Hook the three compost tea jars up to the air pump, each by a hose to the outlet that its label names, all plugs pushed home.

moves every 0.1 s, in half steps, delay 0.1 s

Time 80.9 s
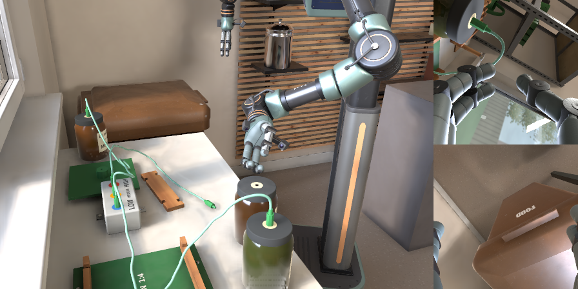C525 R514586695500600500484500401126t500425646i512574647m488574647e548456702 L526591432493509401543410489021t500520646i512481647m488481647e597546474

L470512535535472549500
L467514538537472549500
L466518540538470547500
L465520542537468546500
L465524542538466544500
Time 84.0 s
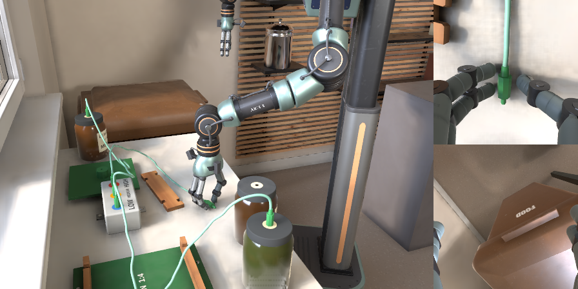C525 R514586695500600500484500401126t500425646i512574647m488574647e549456702 L497646474500600500575500566021t500520646i512482647m488482647e570555481

hold
hold
Lt500496500i500504500m500504500
Lt500495500i500505500m500505500
hold
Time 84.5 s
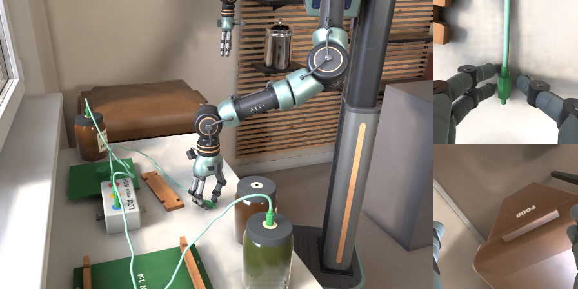C525 R514586695500600500484500401126t500425646i512574647m488574647e548457702 L497646474500600500575500566020t500520646i512483647m488482647e569555481

Lt500494500i500505500m500505500
Li500505500m500505500
Lt500494500i500505500m500505500
Li500505500m500505500
Lt500499500i500505500m500501500
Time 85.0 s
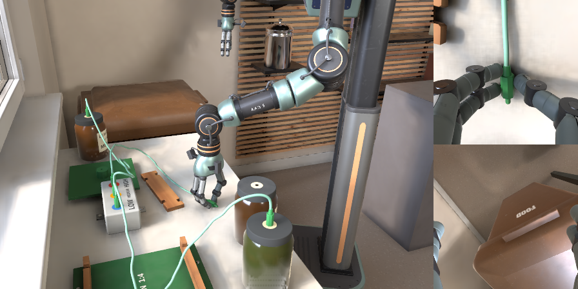C525 R514586695500600500484500401126t500425646i512574647m488574647e548457702 L498646475501600500575499566011t500517646i512489647m488488647e569555481

L499512497t500486494i500509496m500510496
Lt500473486i500518490m500519490
Lt500464478i500525485m500526485
Lt500465478i500525485m500526485
Lm500526486
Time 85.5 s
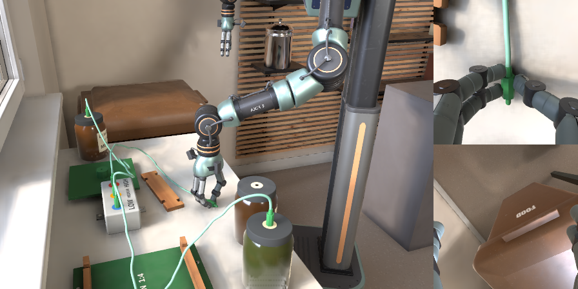C525 R514586695500600500484500401126t500425646i512574647m488574647e548457702 L498646475501600500575499566006t500515645i512493646m488491646e569555482

Lt500466479
hold
L501504496
L498482496501498506500
L493460496502496511500
L486452500510492525500
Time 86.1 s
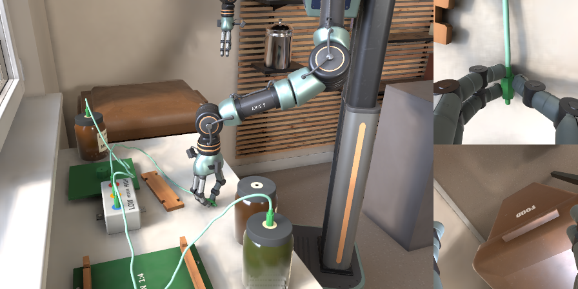C525 R513586695500600500484500401126t500425646i512574647m488574647e548457702 L497644474498600501574501567006t500515644i512493646m488491646e571554480

L481460504516486542500
L481470507520482549500
L483476508521482552500
L485478505521482552500
L491476503519482551500
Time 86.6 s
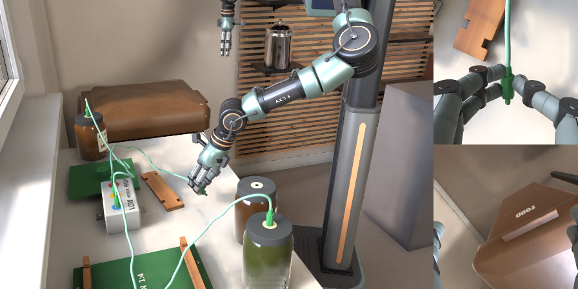C525 R514586695500600500484500401126t500425646i512574647m488574647e549456702 L491635476459590512561517578006t500515644i512493646m488491646e581541468

L496472502519482548500
L503472502515482543500
L509466497512478544500
L517460492511474545500
L525452488510470547500
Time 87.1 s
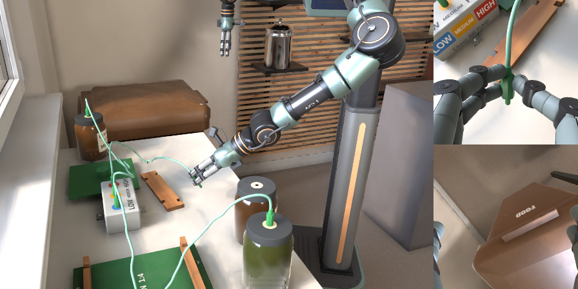C525 R514586695500600500484500401126t500425646i512574647m488574647e549456702 L490627475424564512536526590006t500515644i512493646m488491646e592536465

L531446482506466545500
L532452480503470535500
L519474489501484520500
L504492498
hold
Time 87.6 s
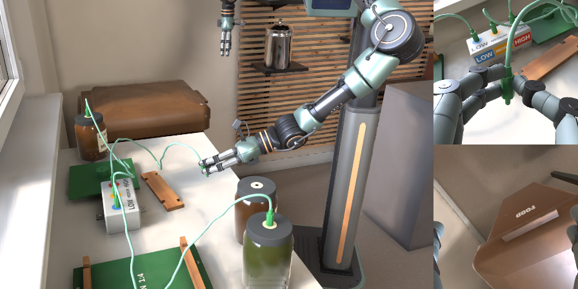C525 R514586695500600500484500401126t500425646i512574647m488574647e548456702 L496617471408539495507529596006t500515644i512493646m488491646e602534467

L500498500
hold
hold
L512486493500492507500
L524472482501482517500
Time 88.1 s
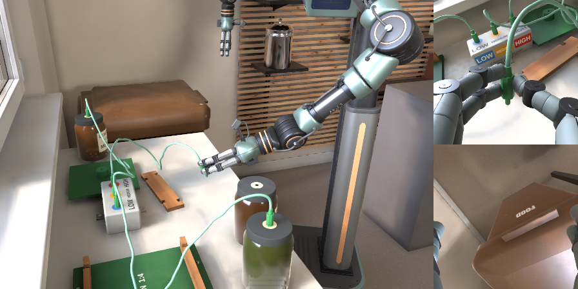C525 R514586695500600500484500401126t500425646i512574647m488574647e548457702 L495617471408539495507529596006t500515644i512493646m488491646e602535467

L538458472501470524500
L546450463501462527500
L549450458503460528500
L554454454503456528500
L555460453502454526500
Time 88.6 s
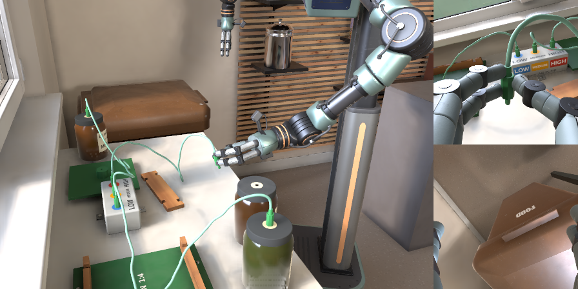C525 R514586695500600500484500401126t500425646i512574647m488574647e548457702 L505606462407520470476526593006t500515644i512493646m488491646e609533469

L557466454503454524500
L561472451503454524500
L565480449505456522500
L560496453506460520500
L554510459505466518500
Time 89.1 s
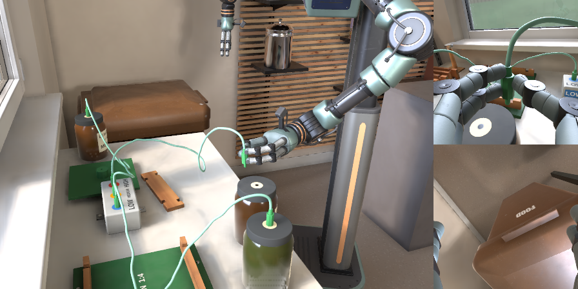C525 R514586695500600500484500401126t500425646i512574647m488574647e548457702 L523597447427502432433512573006t500515644i512493646m488490646e615535474

L529524474503480509500
L506530487
L498520496
L500506500
hold
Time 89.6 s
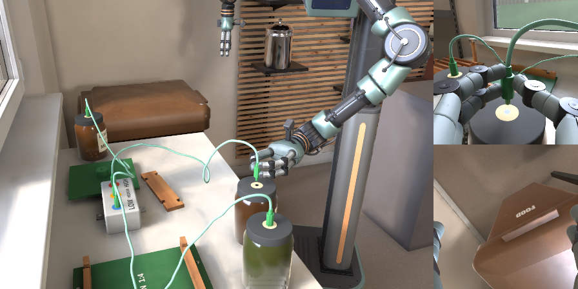C525 R514586695500600500484500401126t500425646i512574647m488574647e548457702 L528603442436499423424506564006t500515644i512493646m488490646e615542480

hold
hold
hold
hold
hold
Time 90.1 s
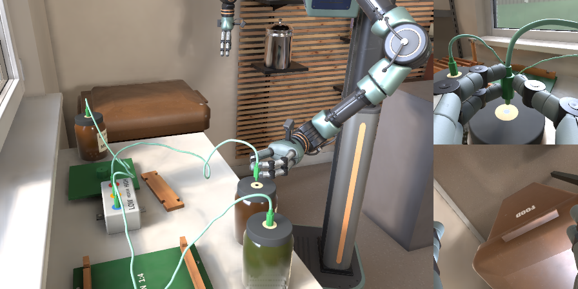C525 R514586695500600500484500401126t500425646i512574647m488574647e548457702 L528603442436499424424506564006t500514644i512493646m488490646e615542480

hold
hold
hold
hold
hold
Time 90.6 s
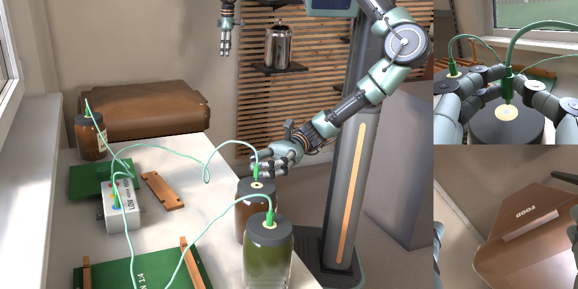C525 R514586695500600500484500401126t500425646i512574647m488574647e548457702 L527603442435499424424506564006t500514644i512493646m488490646e615542480

hold
hold
hold
hold
hold
hold
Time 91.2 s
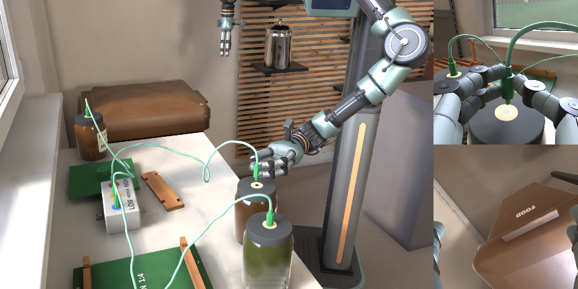C525 R514586695500600500484500401126t500425646i512574647m488574647e548457702 L527603442435500424424506564006t500514644i512493646m488490646e615542480

hold
hold
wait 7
L503506499
L506514499502500501500
L506514499
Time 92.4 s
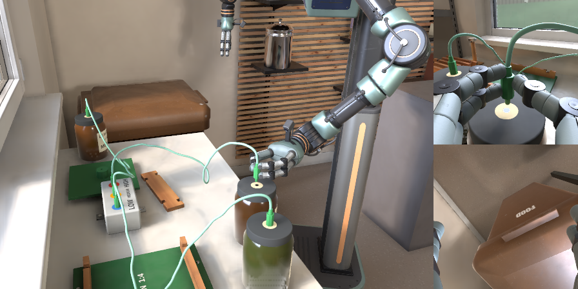C525 R514586695500600500484500401126t500425646i512574647m488574647e548457702 L527604442435500424424506564006t500514644i512493646m488490646e615542481

L503508499
L503506499
L503508499
L503508499
L502510497503500499500
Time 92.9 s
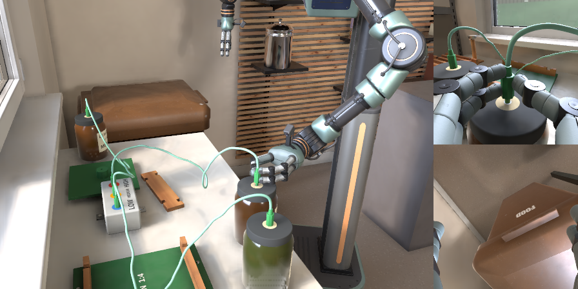C525 R514586695500600500484500401126t500425646i512574647m488574647e548457702 L528606442435500424424506564006t500514644i512493646m488490646e615544483

hold
hold
hold
hold
L505508496501498498500
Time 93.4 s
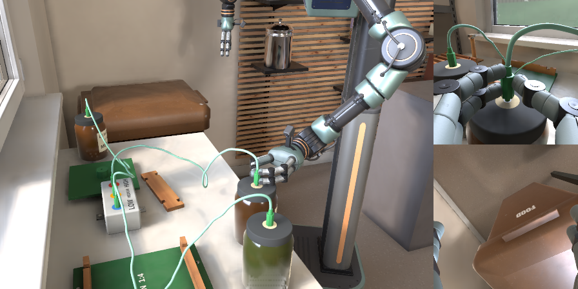C525 R514586695500600500484500401126t500425646i512574647m488574647e548457702 L528607442435500424424505565006t500514644i512493646m488490646e615545483

L505514496502498497500
L504518493
L506520492505500496500
L506524492
L507528490506500494500
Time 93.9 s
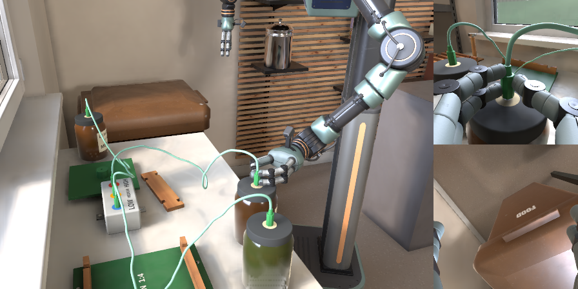C525 R514587695500600500484500401126t500425646i512574647m488574647e548457702 L528608442435501424424505564006t500514644i512492646m488490646e614545483

hold
hold
hold
hold
L503508495500498500500t500467480i500524486m500526486
L503496499496498502500t500474486i500517491m500518490
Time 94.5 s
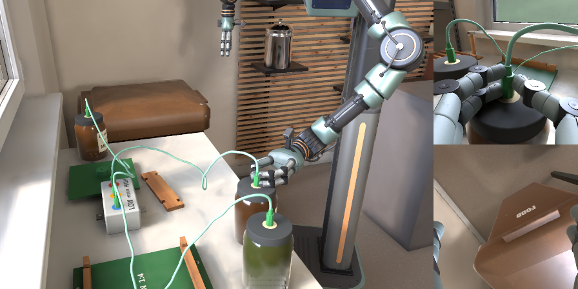C525 R514587695500600499484500401126t500425646i512574647m488574647e548457702 L528609442435502424424505565006t500514644i512492646m488490646e614545483

L503494499t500491496i500501498m500503497
L503492502t500503501i500490501m500493500
L511490509t500505501i500489501m500491501
L518488517t500506501i500490501m500492501
L525490524i500496501m500496501
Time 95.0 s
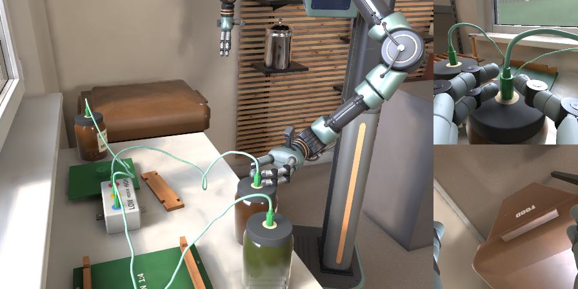C525 R513586694500600500484500401126t500425646i512574647m488574647e548457702 L529607443436500423423506564017t500518645i512483646m488483646e615545484

L528488530t500501500i500499500m500499500
L538482540
L552478549
L558476553
L560476554
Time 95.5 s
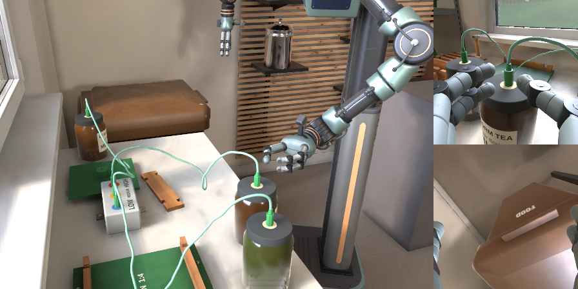C525 R513586694500600500484500401126t500425646i512574647m488574647e548457702 L539603454436500423423506564022t500520645i512481647m488481647e624542488

L557476555
L555476551
L533486529
L512496510
hold
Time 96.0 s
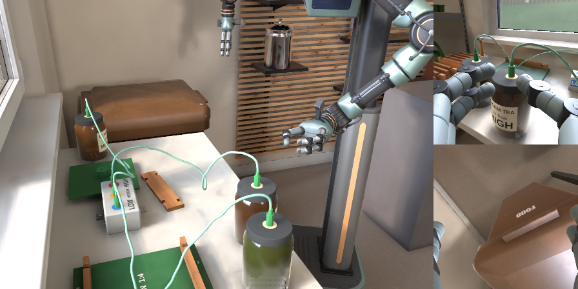C525 R514586695500600500484500401126t500425646i512574647m488574647e548457702 L551598466436500423423506564021t500520645i512481647m488481647e636536498

hold
hold
hold
L504500498
L502502497
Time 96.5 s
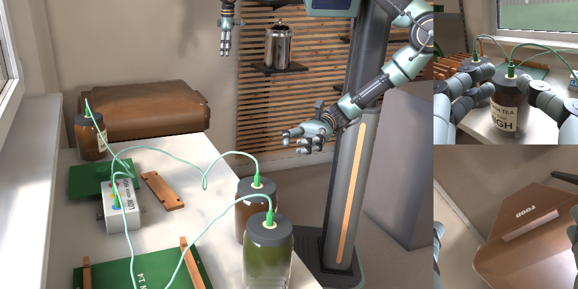C525 R514586695500600500484500401126t500425646i512574647m488574647e548457702 L551598465436500423423506564021t500520645i512481647m488481647e636536499

hold
hold
hold
hold
hold
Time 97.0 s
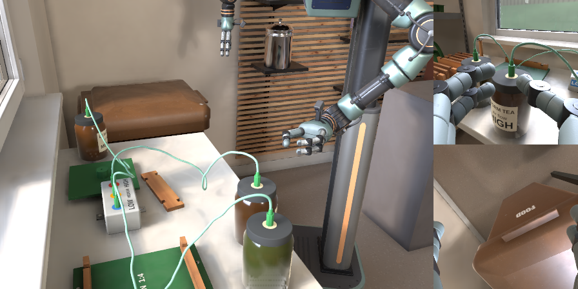C525 R514586695500600500484500401126t500425646i512574647m488574647e548457702 L551599465436500423423506564021t500520645i512481647m488481647e636536498

hold
hold
hold
hold
hold
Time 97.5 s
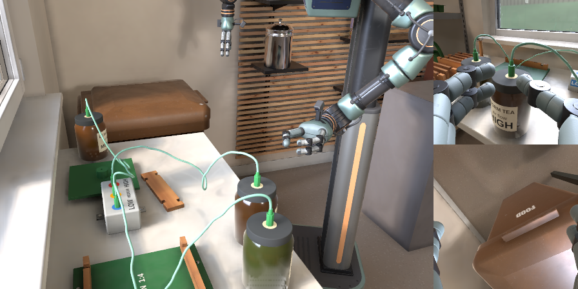C525 R514586695500600500484500401126t500425646i512574647m488574647e548457702 L551599465436500423423506564021t500520645i512481647m488481647e636536498

done
